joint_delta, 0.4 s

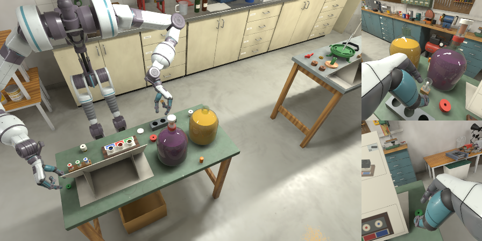R joints 13 53 -27 100 30 -23 80, 637 -334 57, 32 62 -72, 89 -45 1, 25, tips 21 27 153, 22 89 155, 8 55 93. L joints -9 75 -22 133 -8 -52 139, 481 343 162, 46 -45 -77, -70 -71 -1, 23, tips 21 -27 154, 22 -88 155, 8 -54 93. Torso joints 549. Base. Camera 1442 -16 1185, -60 31 -74, 45 89 1

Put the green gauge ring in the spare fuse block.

R518471482461495515482499t500500500i500500500m500500500 L500500500500499500501501t500500500i500500500m500500500 B500500500
